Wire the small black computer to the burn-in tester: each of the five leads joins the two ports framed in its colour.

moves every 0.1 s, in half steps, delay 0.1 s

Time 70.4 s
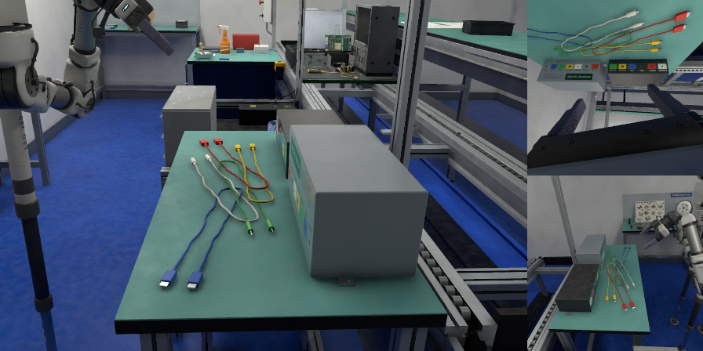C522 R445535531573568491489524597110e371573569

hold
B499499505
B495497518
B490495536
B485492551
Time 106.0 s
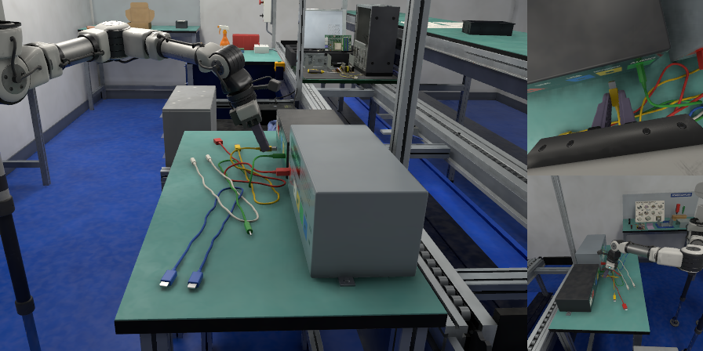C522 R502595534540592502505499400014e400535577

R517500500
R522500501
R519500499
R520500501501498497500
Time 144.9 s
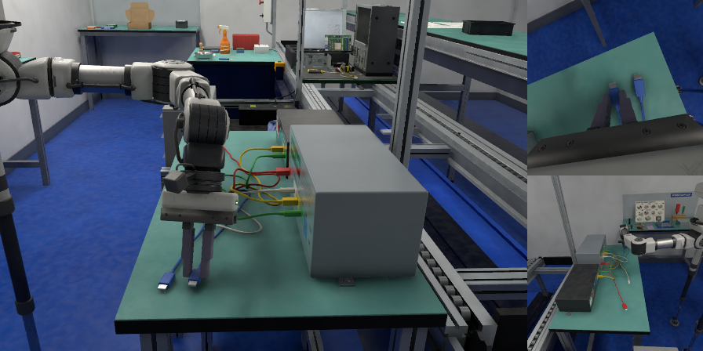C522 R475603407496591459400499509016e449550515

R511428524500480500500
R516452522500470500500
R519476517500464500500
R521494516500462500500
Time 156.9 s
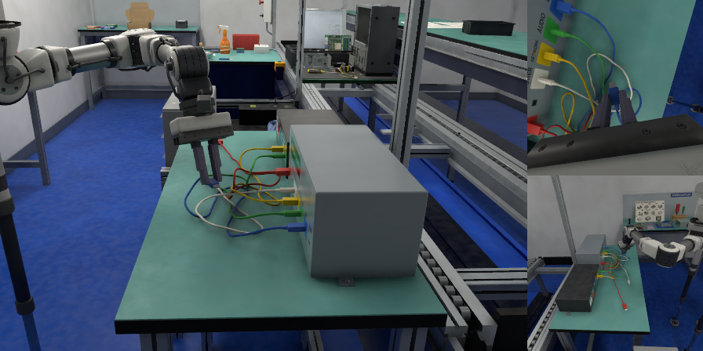C522 R476590467521591465416499446016e418538565

R522498607500462500500e435490543
R522500607500462500500e437492538
R522500607500462500500e441496532
R519500606500462500500e446496526
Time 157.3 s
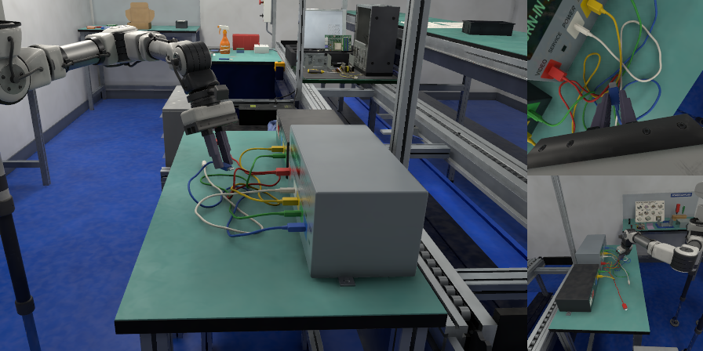C522 R480590490530591473434499425016e405537574

R520500608500462500500e447496524
R520500608500462500500e452496520
R520498608502462499500e459496515
R520498608502462499500e464494511
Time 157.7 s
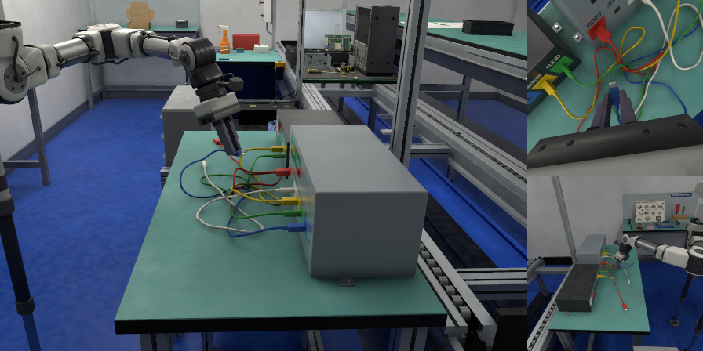C522 R484590512536591482457499410016e393536580

R518498608500462500500e465496510
R519500606500462500500e471494508
R524506596500464500500
R529514579502466499500
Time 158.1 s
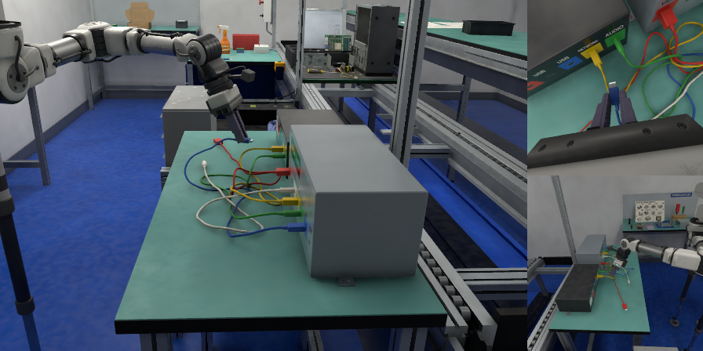C522 R488589535540591492483499401016e386535582

R540526547502472499500
R550532520502480499500
R551522505500488500500e544508486
R541508502e536500487
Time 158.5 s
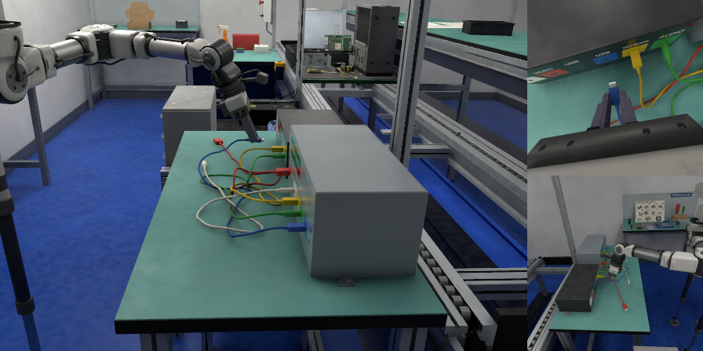C522 R495593546540592500502499400016e390538581

R524500502
hold
R502498499
hold
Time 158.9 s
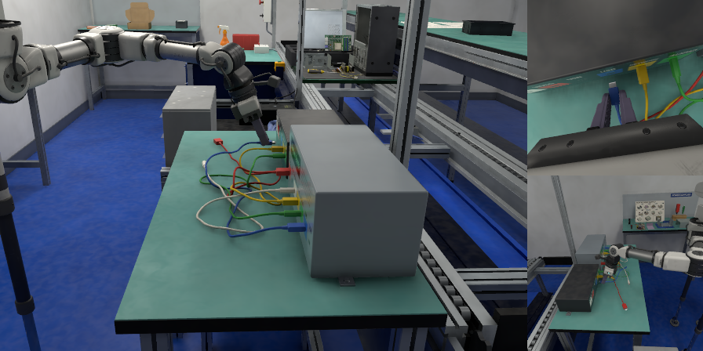C522 R502595547540592502506499400016e395538579

hold
hold
R507502502
R515502501
R519500499
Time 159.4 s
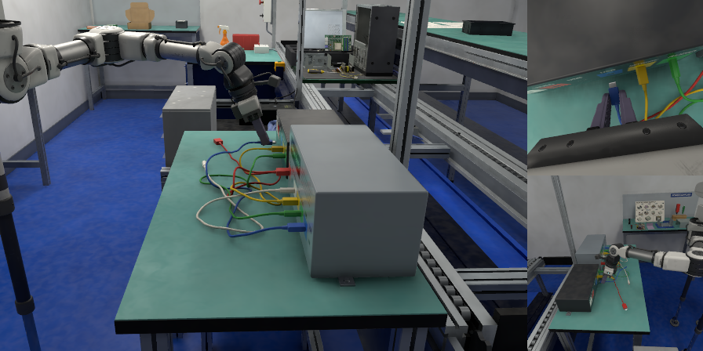C522 R502595547540592502506499400016e395538579

R519500499
R518500502
R518500502501500497500
R520500501
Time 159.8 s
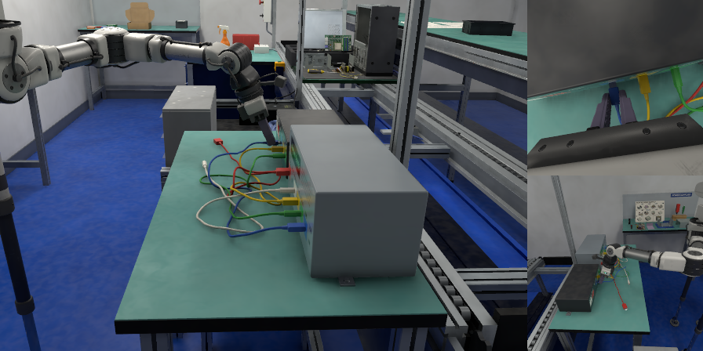C522 R506595547540592502506499400016e398539578

R523500500501500496500
R522500501
hold
hold
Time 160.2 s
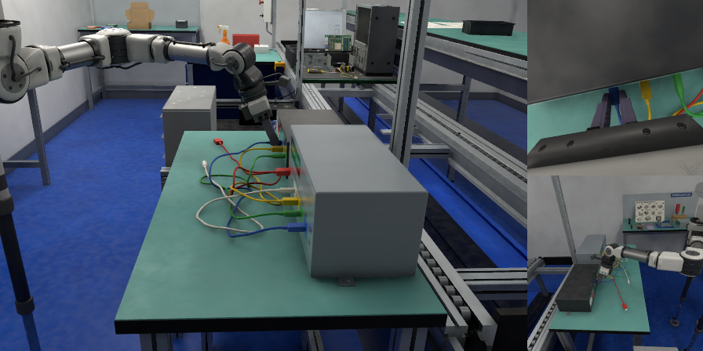C522 R508595547540592502506499400016e400539577

R506500500
R498500501e491492503
R496500499e492492503
Re496498501
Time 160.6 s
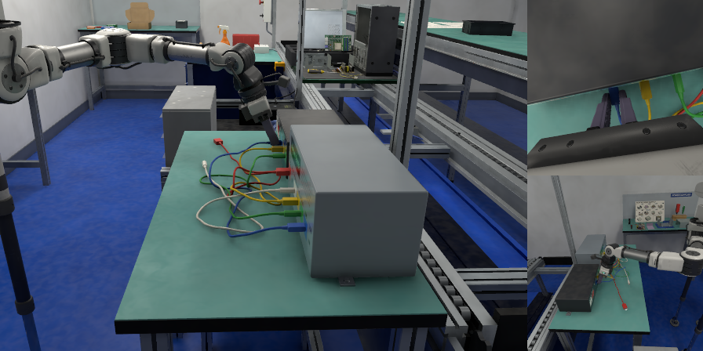C522 R508595547541591502506500400016e400539577

hold
hold
R497500499500500500512
hold
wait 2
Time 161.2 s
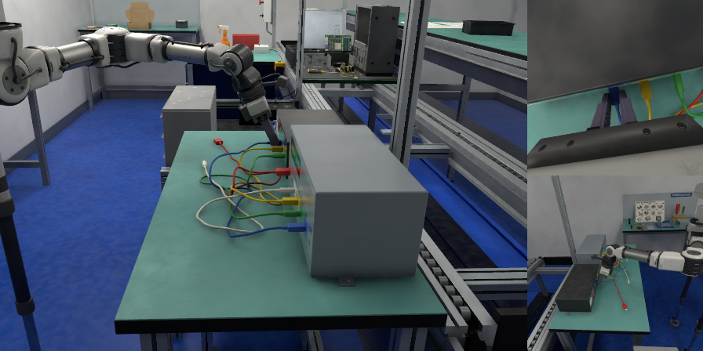C522 R508596547542591502506500400016e399539577

hold
hold
R498496501
R487476500
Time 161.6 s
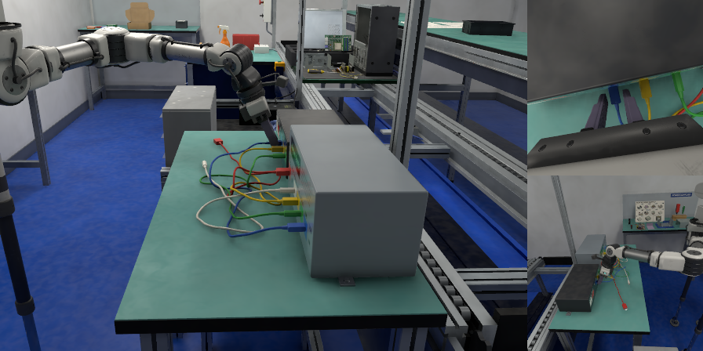C522 R508596547542591502506500400028e399538577

R475458501500498500504
R467456508500486500500
R466468517501474502500
R471484521500466500500
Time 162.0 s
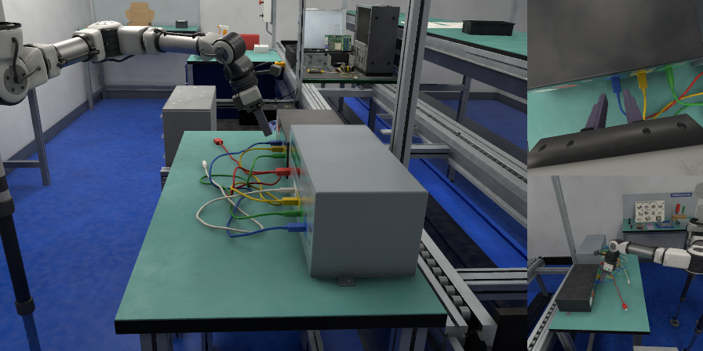C522 R502588548542591505512500401028e395535579

R477496523500462500500e488478502
R479502525500462500500e494480500
R477502525501462502500e494484500
R477504525499462503500e496488499
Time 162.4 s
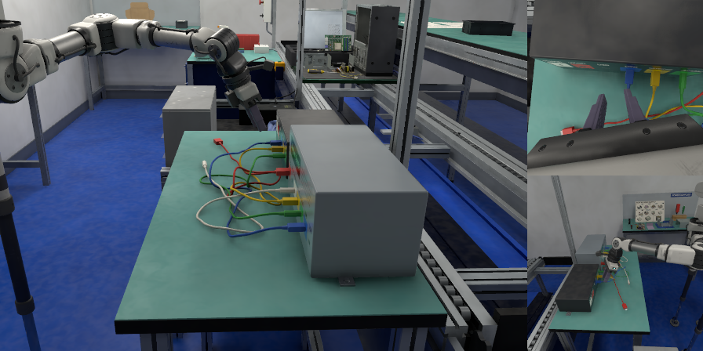C522 R497587553539591516538500408032e392530579

R477502523498462501500
R477502523500462500500
R477502523500462500500
R477502523500462500500
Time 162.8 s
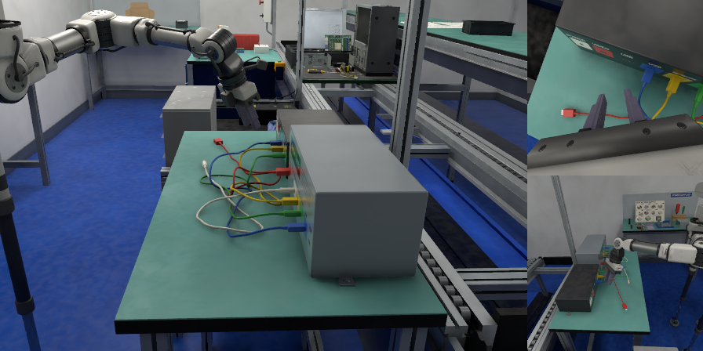C522 R493587557533591524560500420032e391528579

R477502523500462500500e499490498
R477502523501462502500e504484494
R476502522501462502500
R476502522500462500500
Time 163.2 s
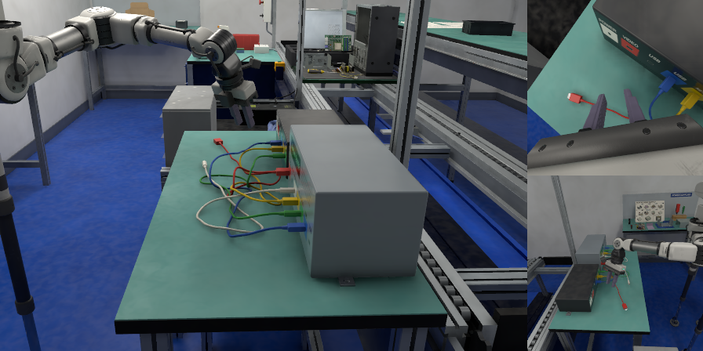C522 R487588563523591533582500442032e391527579

R477502523500462500500
R475502524498462501500
R476502522498462501500e503492497
R476500522500462500500
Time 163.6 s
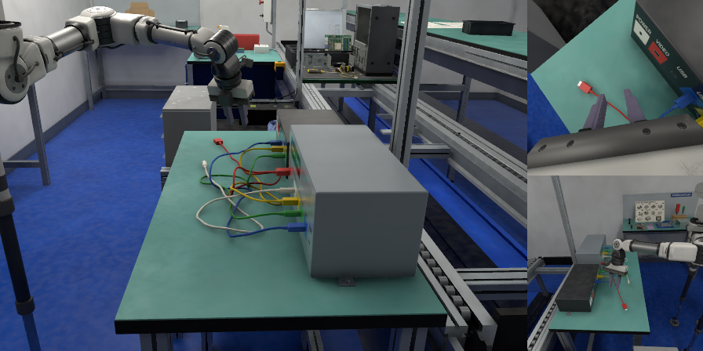C522 R482588567513592538594500467032e391526579

R475500520500462500500
R475504520500462500500
R476508522500462500500
R473512520500462500500
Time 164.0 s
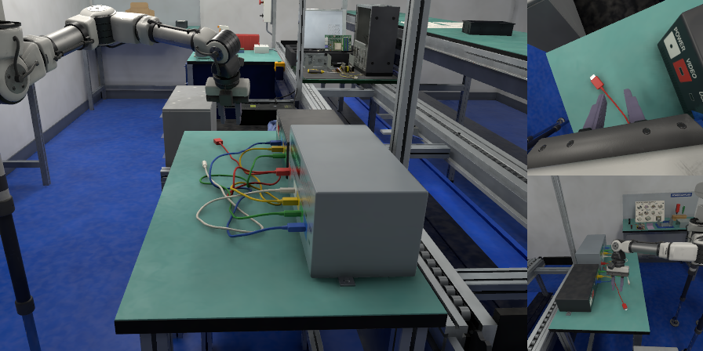C522 R477589572502592540600500494032e391526579

R471518521498462501500e499506503
R473524518498462501500
R475528518500464500500
R478526515500472500500
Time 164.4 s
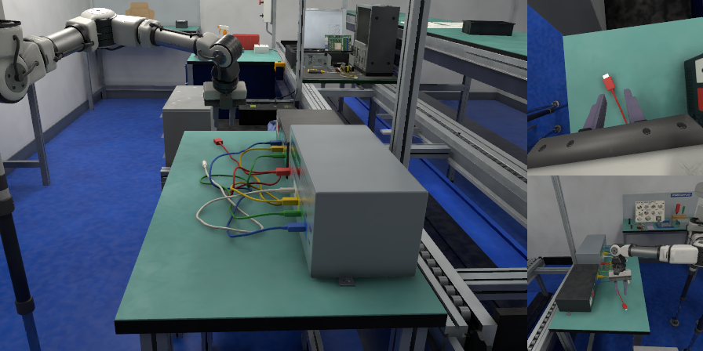C522 R471593576491592538598500522032e391527579

R483518512500480500500
R491508505500488500500
hold
hold
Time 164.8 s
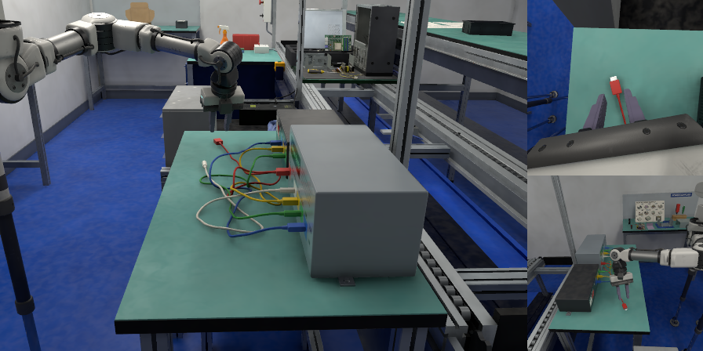C522 R468596578486592537594500535032e390530580

hold
hold
R498516507500498500500
R497532514500496500500
R497538516500494500500e501514502
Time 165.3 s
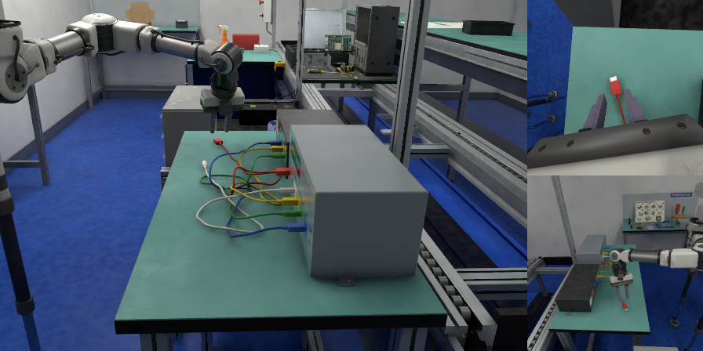C522 R468598579486592536593500536032e390531580

R497536514
R497530510
R496526508
R498514505
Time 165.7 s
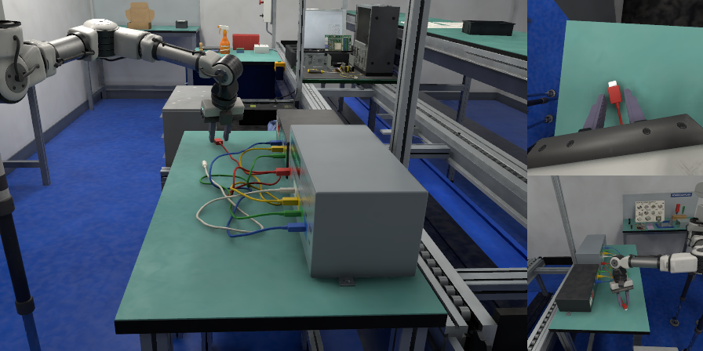C522 R467605581485592536593501538032e390534581

R499506503
hold
R500500500500500500468
hold
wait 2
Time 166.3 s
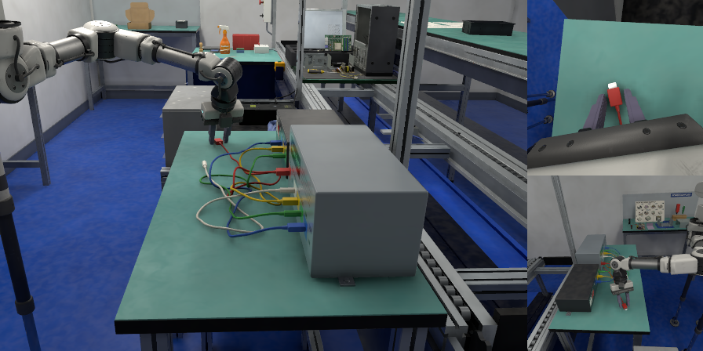C522 R467607582485592536593500538032e390535581

hold
hold
hold
hold
R504472492
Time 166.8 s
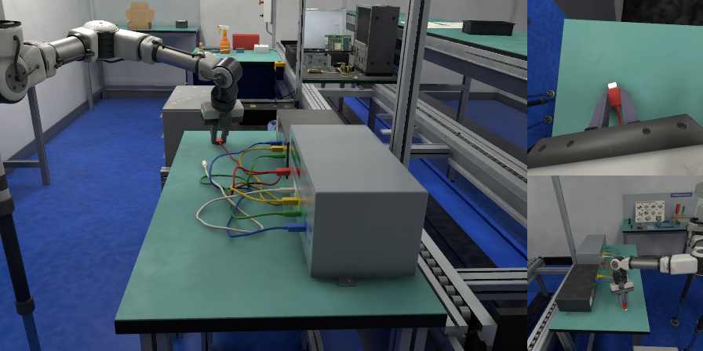C522 R467607582485592536593500538020e390535581

R506444487500502500500
R511426483500510500500e504458492
R515428482500520500500e501456491
R517450488501530502500e498470494
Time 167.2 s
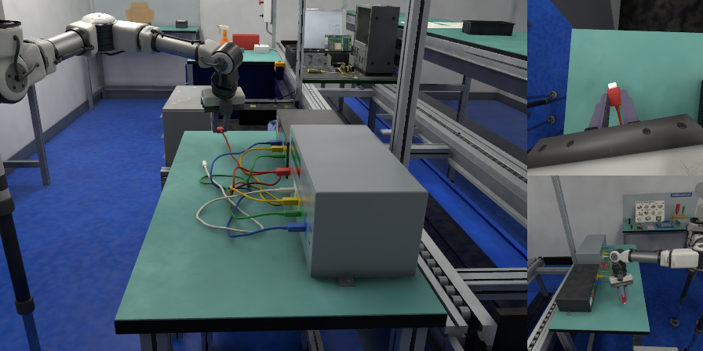C522 R469595579487592537594500533020e390531580

R517478494501536502500e493484498
R516494498500540500500
R516498498500540500500
R516500496500540500500
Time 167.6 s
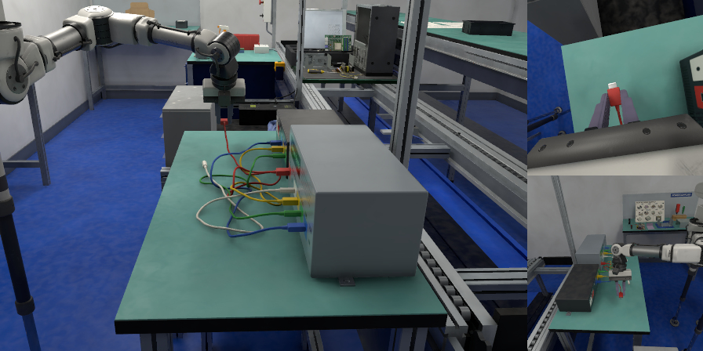C522 R472590578497592539600501507020e389526579

R518500496500540500500
R518500496499540498500
R516500496499538498500e482496504
R514500497500538500500e484496504
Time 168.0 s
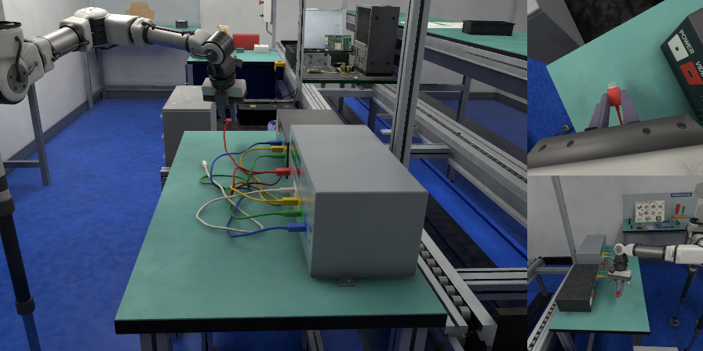C522 R476590577509592539598500478020e385527581

R516500496500540500500
R516500496500540500500
R516500496500540500500
R515498495500540500500
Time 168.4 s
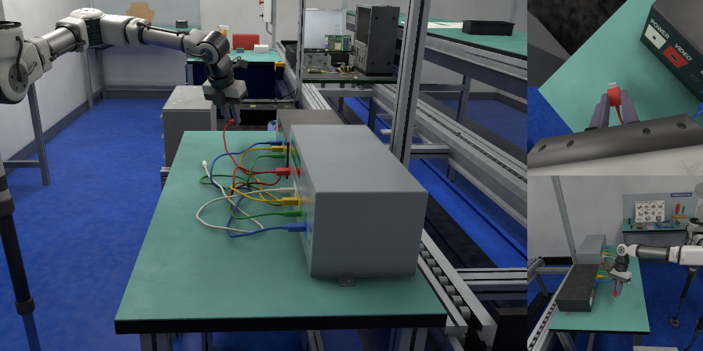C522 R479590576519592535587500451020e382528582

R515498495500540500500e487506505
R515500495500538500500e489506504
R514500493500538500500e491508503
R514500493500540500500e489512504
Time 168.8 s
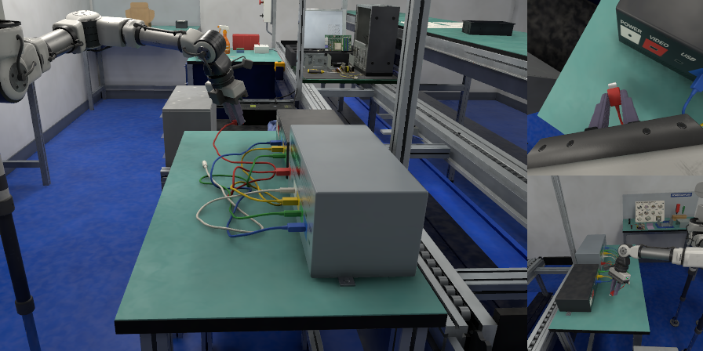C522 R482590575528592528570500428020e379529583

R515498495500540500500e489510504
R513498495497540499500e491510503
R512500493498540501500
R514500493500538500500
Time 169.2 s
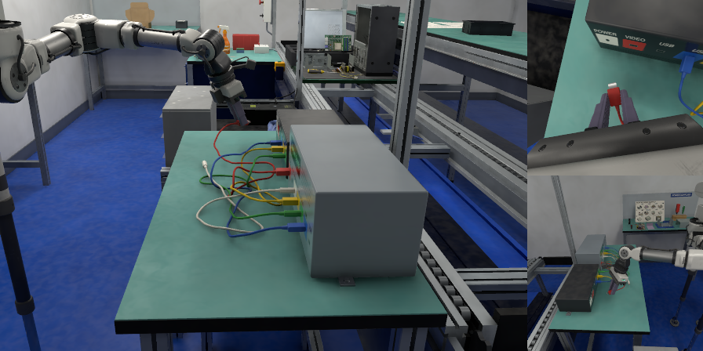C522 R485590574536592518546499411020e377531584

R514500493500538500500
R518504496500538500500
R525512497500536500500
R539526496500530500500
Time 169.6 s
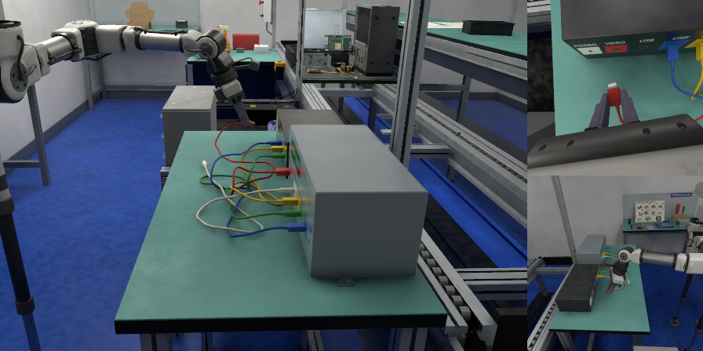C522 R489590573539592507520499402020e377535584

R548532497500524500500e544526493
R549524501e547514489
R543510501501504497500e541504489
R526502501
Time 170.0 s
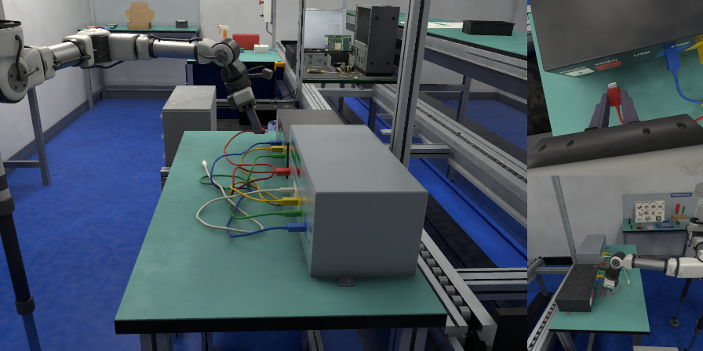C522 R498596573539592502506499400020e385540583

R509498501
R501498502500500500500
hold
R500500500
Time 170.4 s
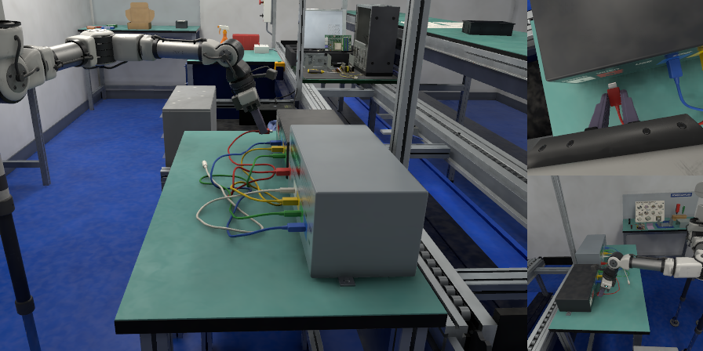C522 R500595573540592502506499400020e387540582

hold
R506500500
R515502501501500502500
R520502501
R519500499
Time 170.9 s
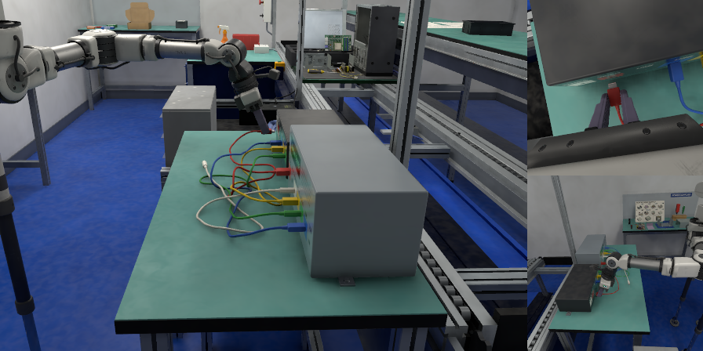C522 R502596573539592502506500400020e389540581

R517498500499500498500
R519498499
R522500503
R524500502501500496500
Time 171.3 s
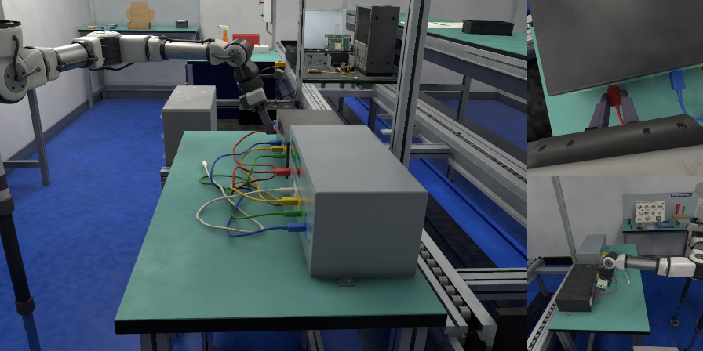C522 R506596573539592501506499400020e392541580

R522500501
R515500501
hold
hold
R504500501
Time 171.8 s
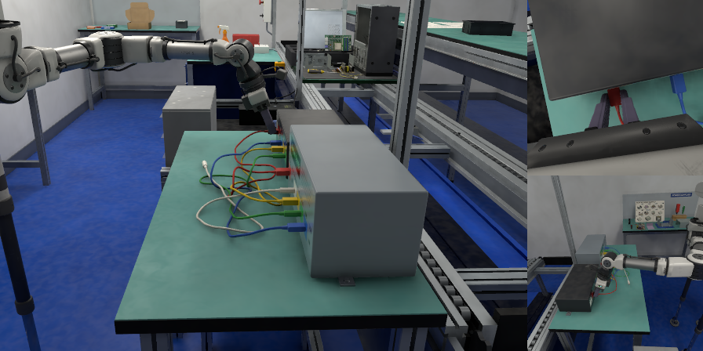C522 R507596573539592501505499400020e394542580

R497500499
R496500499
hold
hold
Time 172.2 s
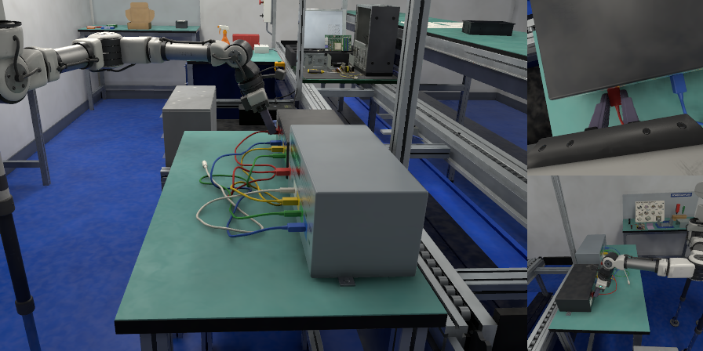C522 R507596573541591502506499400020e393542580

R497500499500500500512
hold
hold
hold
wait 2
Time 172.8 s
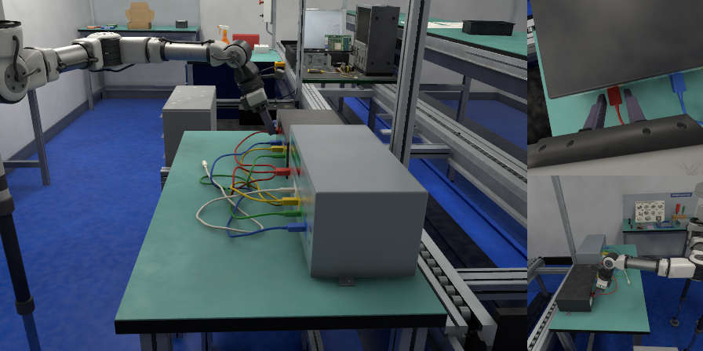C522 R506596573542591502506500400032e392542580

R492488501e496484501
R478464499
R468454493500492500491
R463462481500480500500
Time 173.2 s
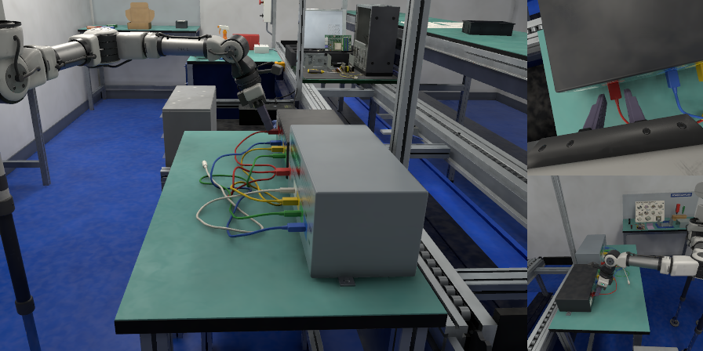C522 R504592573541591502506500400032e390539581

R467478474500468500500
R470492470501464502500e491470499
R472500470499462503500e497472497
R474502469498462501500e501474496
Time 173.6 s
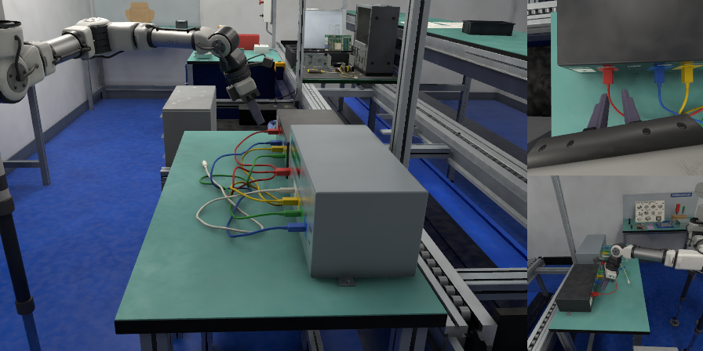C522 R497587567539591512528500404023e386533582

R474502469500462500500
R473502467500462500500
R471502468500460500500
R471502468498460501500
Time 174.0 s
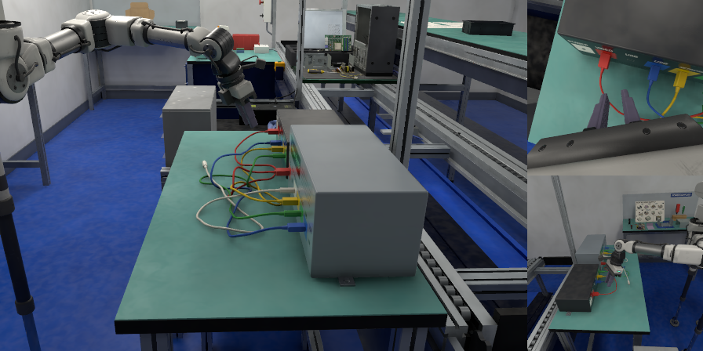C522 R491587560535591522554500416023e387528581

R471502468498462501500e517480489
R473502467501462502500
R471502468501462502500
R471502468498462501500
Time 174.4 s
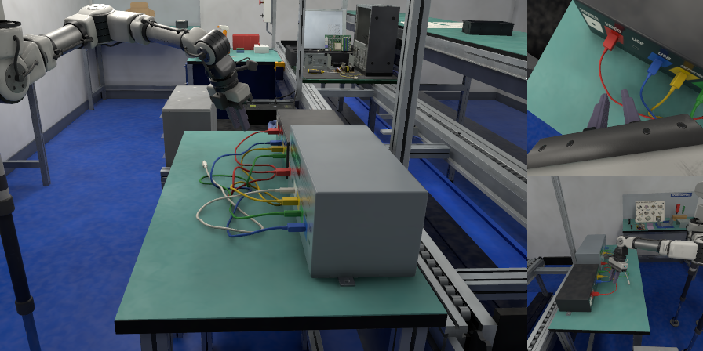C522 R485588554526591531575500434023e390525579

R471502468498462501500
R471502468500460500500e525488487
R471502466500460500500e526486484
R471502466498462501500e523492487
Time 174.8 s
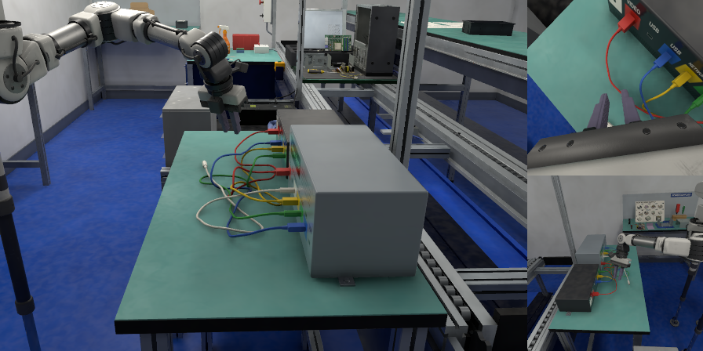C522 R479588547517592536591500458023e395523576

R473502465498462501500e527496486
R473502465500462500500e527496486
R471508466500462500500e525500487
R469514467498462501500e524506489
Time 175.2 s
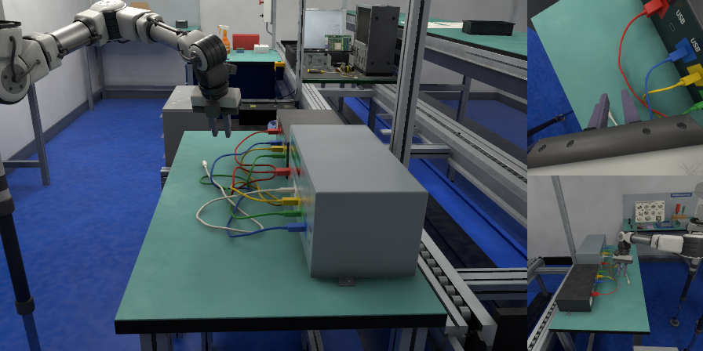C522 R473589539506592539599500485023e400522574

R468520465498462501500e526510489
R468528465498462501500
R472530470500466500500
R477524477500474500500
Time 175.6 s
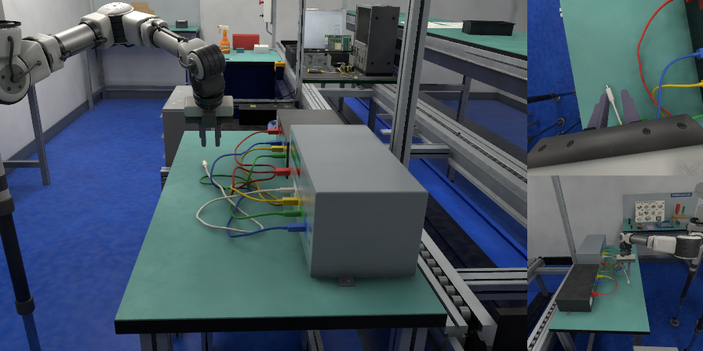C522 R466593532495592538599500512023e405524572

R486514484500484500500
hold
hold
hold
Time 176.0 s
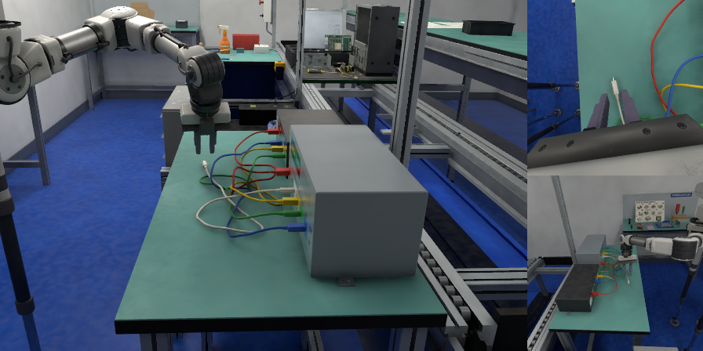C522 R464596529491592538598500522023e407526571

R498516505
R498532511498502501500
R498538513
R498536511500502500500e496512506
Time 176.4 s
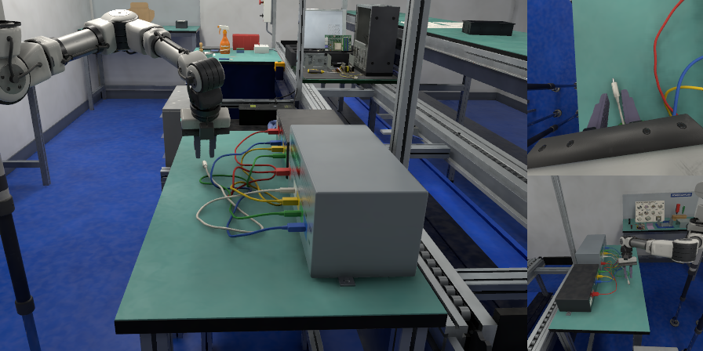C522 R464600531491592537598501521023e407528571

R497532510
R499526509
hold
R499504503
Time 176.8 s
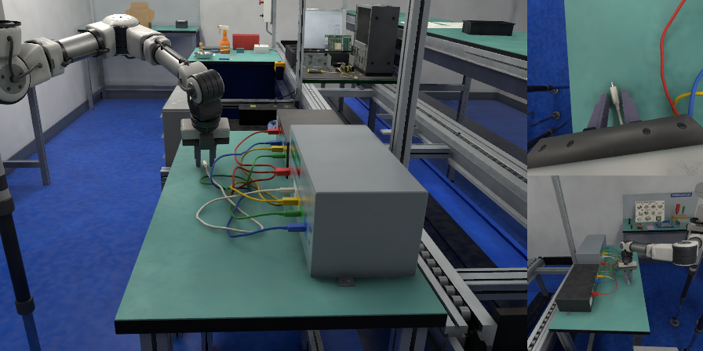C522 R463606533491592538598501521023e406531572

hold
R500500500500500500477
hold
hold
hold
